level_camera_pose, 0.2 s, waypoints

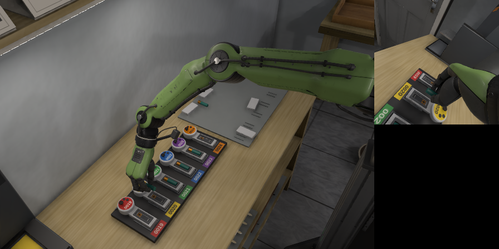R -165 819 581, 6 100 0, -50 3 -86, 8, tips 15 33 125, 24 57 126, 7 56 125, -10 43 56. Base. Camera 918, -4 70 72, 100 5 0
R459705395506600500450503414008t500500500i500500500m500500500r500500500 B500500500

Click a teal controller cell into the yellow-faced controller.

R464712393506600499449502414000t503519494i498491497m499490495r500499501
